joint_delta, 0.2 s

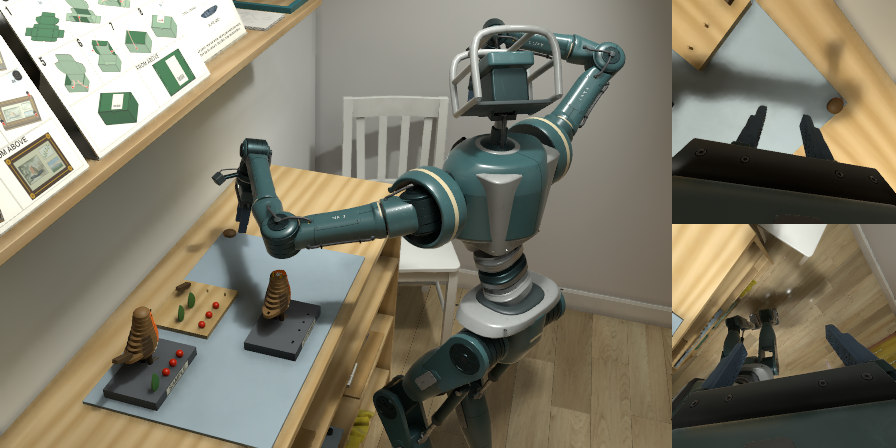R joints 4 123 30 119 -45 99 -139, 287 -302 1187, 0 0 -100, 0 -100 0, 110. L joints 71 53 -60 87 -115 104 87, 526 378 964, 10 19 -98, 87 -49 -1, 47. Torso joints 383. Base. Camera -827 1312 1979, 62 -58 -53, -68 -74 2

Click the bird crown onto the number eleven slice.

L516415472374468431347500 B500500500
